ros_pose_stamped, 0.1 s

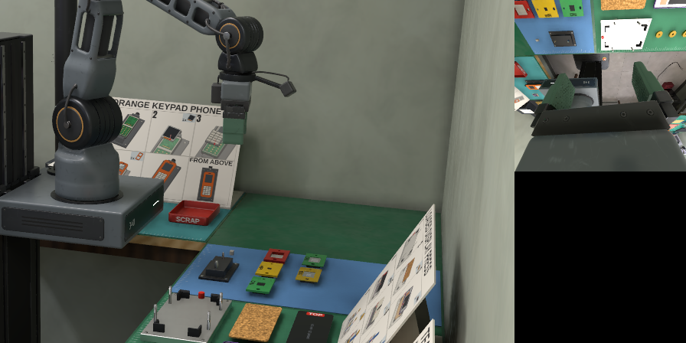R 413 -131 361, 0 0 -100, 15 -99 0, 94. Base. Camera 742 -1734 692, -17 96 -24, 98 18 5
pose: {position: {x: 0.4132, y: -0.1313, z: 0.3613}, orientation: {x: 0.997, y: 0.073, z: -0.001, w: 0.000}}
gripper: {position: 0.0940}
base: {forward: 0.0000, left: 0.0000, turn_left: 0.000}

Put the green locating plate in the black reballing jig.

pose: {position: {x: 0.4230, y: -0.1105, z: 0.3203}, orientation: {x: 0.983, y: 0.181, z: 0.000, w: 0.000}}
gripper: {position: 0.0830}
